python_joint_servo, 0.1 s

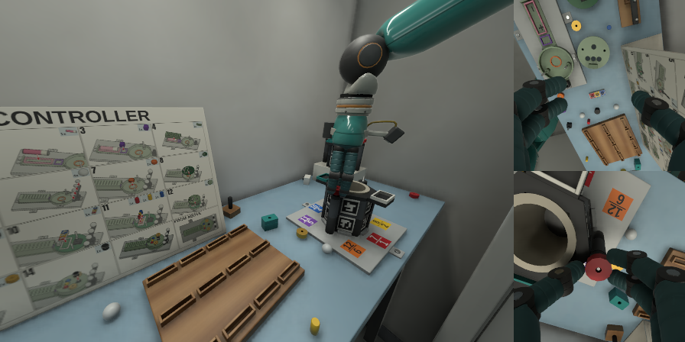R joints 56 115 -69 130 96 -59 -78, 282 -432 131, 1 1 -100, -32 95 1, 21, tips 0 -23 145, 12 15 147, -12 15 147. L joints 102 59 -70 95 -77 97 29, 478 165 293, 0 0 -100, 87 -50 0, 62, tips 0 40 145, 12 -39 146, -12 -39 146. Torso joints 476. Base. Head -46 20. Camera 173 -67 289, 65 -67 -34, -72 -70 0
right.servo_j([0.985, 2.009, -1.201, 2.263, 1.674, -1.036, -1.356])
right.gripper.move(0.021)
right.move_thumb(0.000, -0.023, 0.145)
right.move_index(0.012, 0.015, 0.147)
right.move_middle(-0.012, 0.015, 0.147)
left.servo_j([1.775, 1.033, -1.214, 1.658, -1.343, 1.695, 0.514])
left.gripper.move(0.062)
left.move_thumb(0.000, 0.040, 0.145)
left.move_index(0.012, -0.039, 0.146)
left.move_middle(-0.012, -0.039, 0.146)
torso.move(0.476)
base.move(0.000, 0.000, 0.000)
head.move(-0.800, 0.351)

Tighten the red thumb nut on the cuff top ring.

right.servo_j([0.966, 2.011, -1.184, 2.260, 1.678, -1.032, -0.881])
right.gripper.move(0.003)
right.move_thumb(0.000, -0.010, 0.141)
right.move_index(0.012, 0.004, 0.143)
right.move_middle(-0.012, 0.007, 0.144)
left.gripper.move(0.063)
left.move_thumb(0.000, 0.041, 0.146)
left.move_middle(-0.012, -0.040, 0.146)
